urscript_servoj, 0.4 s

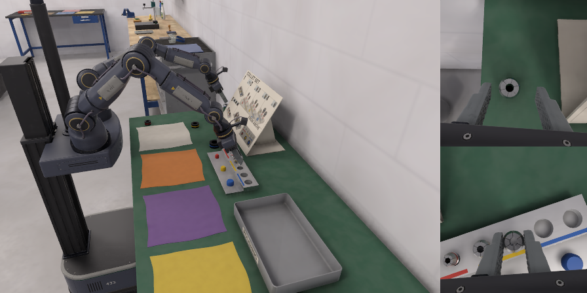R joints 9 45 -17 78 -9 25 0, 632 -413 935, 44 -12 -89, -27 -96 0, 25. L joints 8 65 19 49 -47 44 14, 761 204 939, 48 -4 -88, -9 -100 0, 54. Torso joints 562. Base. Camera 264 -1370 1596, 25 82 -51, 96 -29 0
servoj([0.1566, 0.7773, -0.2970, 1.3543, -0.1518, 0.4406, -0.0038]) # right
rq_move(198) # right
servoj([0.1384, 1.1367, 0.3381, 0.8580, -0.8189, 0.7628, 0.2363]) # left
rq_move(129) # left
set_torso([0.562])
set_base([0.000, 0.000, 0.0000])

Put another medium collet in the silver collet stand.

servoj([0.1643, 0.7990, -0.2933, 1.3554, -0.1493, 0.4062, -0.0028]) # right
rq_move(255) # right
rq_move(128) # left
set_base([0.000, 0.000, 0.0001])
